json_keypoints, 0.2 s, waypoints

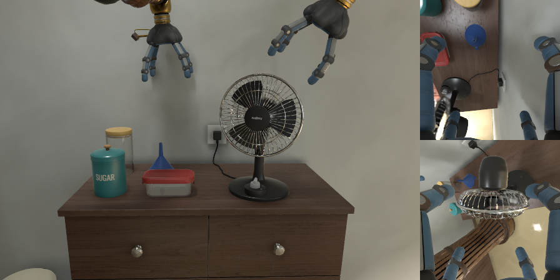R 849 -289 433, -11 56 -82, -41 -78 -48, 167, tips 0 -93 179, 94 0 179, 0 94 179, -93 0 179. L 782 209 393, 13 0 -99, 4 100 0, 195, tips 0 110 179, 110 0 179, 0 -110 179, -110 0 179. Camera 5 -732 413, 71 66 -23, 68 -73 1
{"right": {"points": [861.8, -356.3, 531.5, 886.4, -216.1, 477.7, 810.6, -362.1, 388.3], "thumb": [0.0, -93.2, 178.8], "index": [93.7, 0.0, 179.0], "middle": [0.0, 93.7, 179.0], "ring": [-93.1, 0.0, 178.9]}, "left": {"points": [766.2, 209.8, 512.2, 786.3, 316.9, 393.4, 777.0, 101.7, 393.0], "thumb": [0.0, 109.8, 178.8], "index": [109.9, 0.0, 178.8], "middle": [0.0, -109.9, 178.8], "ring": [-109.9, 0.0, 178.8]}}

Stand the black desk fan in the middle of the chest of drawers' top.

{"right": {"points": [857.4, -342.8, 496.9, 880.5, -205.1, 441.5, 807.3, -345.9, 355.3], "thumb": [0.0, -91.0, 178.8], "index": [91.7, 0.0, 179.0], "middle": [0.0, 91.7, 179.0], "ring": [-91.0, 0.0, 178.9]}, "left": {"points": [766.5, 210.3, 512.1, 786.7, 317.3, 393.2, 777.4, 102.1, 393.0]}}
